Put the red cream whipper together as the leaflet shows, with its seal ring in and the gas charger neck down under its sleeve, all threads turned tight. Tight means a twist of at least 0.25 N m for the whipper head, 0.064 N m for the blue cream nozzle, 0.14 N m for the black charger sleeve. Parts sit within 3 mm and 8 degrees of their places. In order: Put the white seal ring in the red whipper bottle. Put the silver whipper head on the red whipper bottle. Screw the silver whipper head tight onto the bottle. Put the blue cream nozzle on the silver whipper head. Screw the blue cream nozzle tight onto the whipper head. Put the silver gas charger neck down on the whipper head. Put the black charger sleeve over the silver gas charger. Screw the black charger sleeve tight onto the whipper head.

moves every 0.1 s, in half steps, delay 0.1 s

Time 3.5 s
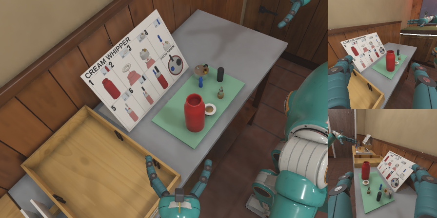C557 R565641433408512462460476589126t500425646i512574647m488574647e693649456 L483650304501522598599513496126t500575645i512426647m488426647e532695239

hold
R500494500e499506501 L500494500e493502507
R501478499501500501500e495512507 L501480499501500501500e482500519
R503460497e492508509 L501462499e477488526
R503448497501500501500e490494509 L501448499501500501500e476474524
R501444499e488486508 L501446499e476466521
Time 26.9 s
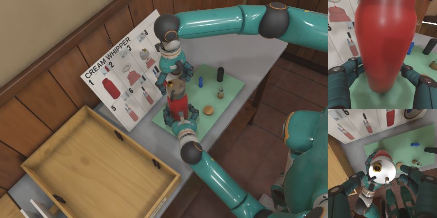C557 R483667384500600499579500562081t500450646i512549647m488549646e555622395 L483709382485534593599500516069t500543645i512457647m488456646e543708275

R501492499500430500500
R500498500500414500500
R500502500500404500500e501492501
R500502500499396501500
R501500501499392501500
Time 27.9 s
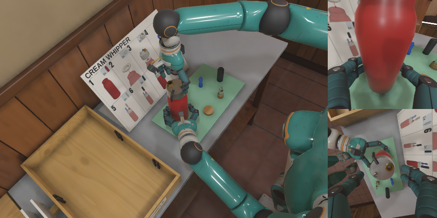C557 R483665384500600499425501566082t500449646i512549647m488549646e556620395 L483709382485534593599500516069t500543645i512457647m488456646e543708275

R499498501500392500500
R500502500500392500500
R500500500499392501500
R500502500499392501500
R500500500499392501500e500494503
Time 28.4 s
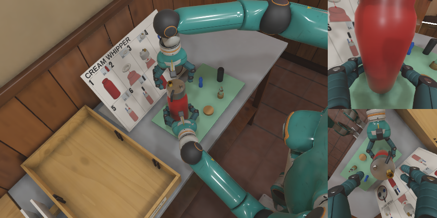C557 R483665384500600499404500472082t500449646i512549647m488549646e556620395 L483709382485534593599500516069t500543645i512457647m488456646e543708275

R500500500500392500500
R500500503501392501500
R499500501499392501500
R500500500499392501500
R500500500500392500500
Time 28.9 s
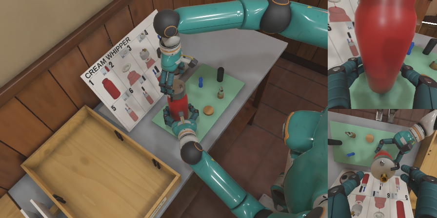C557 R483665384500600499472499404082t500449646i512549646m488549646e556620395 L483709382485534593599500516069t500543645i512457647m488456646e543708275

R500500500501392501500e500492500
R499500499501392501500
R500500500499392501500
R500500500499392501500
R500500500500392500500
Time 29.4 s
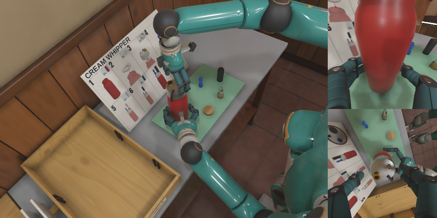C557 R483665384500600499566499425082t500449645i512549646m488549646e556619395 L483709382485534593599500516069t500543645i512457647m488456646e543708275

R499500499500394500500
R499500499500408500500
R500500500499426501500e501492501
R500500500499458501500
hold
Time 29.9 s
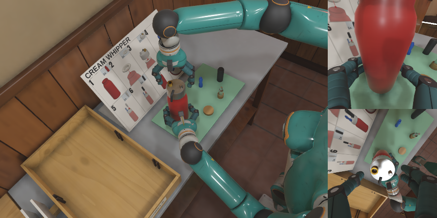C557 R483665384501600499600499497082t500449645i512549646m488549646e556618395 L483709382485534593599500516069t500543645i512457647m488456646e543708275

hold
hold
R500514497503500500500t500506500i500496500m500495500
R500526497t500507500i500495500
R500534497i500495500m500495500
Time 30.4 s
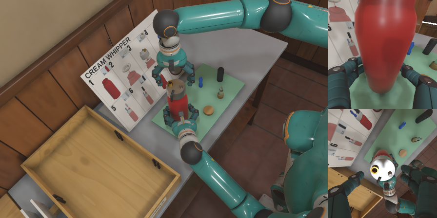C557 R483667383500600500600500500078t500452646i512548646m488547646e556620395 L483709382485534593599500516069t500543645i512457647m488456646e543708275

R500532500t500502500i500495500m500495500
R500526500i500495500m500495500
R500516500t500501500i500495500m500495500
Rt500504500i500495500m500495500
Rt500505500i500495500m500495500
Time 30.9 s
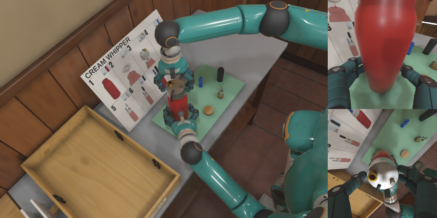C557 R483674383500600500600500500067t500456646i512540646m488540646e556623395 L483709382485534593599500516069t500543645i512457647m488456646e543708275

Rt500505500i500495500m500495500
R500500500500504500500t500501500i500499500m500499500
R500500500500526500500t500506500i500496500m500496500
R500500500500552500500t500512498i500491499m500491499
R500500500500578500500t500515497i500488498m500488498
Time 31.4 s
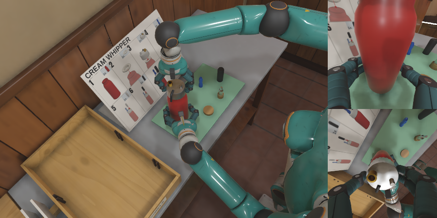C557 R483674383500600500599500487062t500459646i512539647m488539647e556623395 L483709382485534593599500516069t500543645i512457647m488456646e543708275

R500500500500598500500
R500500500500606500500t500515497i500487498m500487498
R500500500500608500500t500515498e500496500
R500500500500610500500
R500500500500608500500
